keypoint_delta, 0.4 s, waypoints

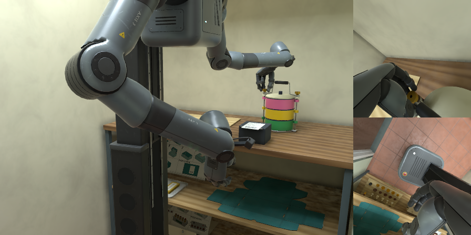R 157 358 879, 46 36 81, -38 91 -18, 35, tips 17 21 124, 26 72 125, 6 73 124, -15 73 121. L 464 196 1590, 0 100 -1, 41 -1 -91, 26, tips 17 -26 123, 25 -68 124, 6 -68 124, -13 -41 62. Base. Camera 1244, 0 21 98, 100 1 0

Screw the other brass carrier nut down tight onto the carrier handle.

R500500500498504499501496501t500500500i500500500m500500500r500500500 L500500500509500501488499499t500501501i500499500m500501500r500500503 B500500500
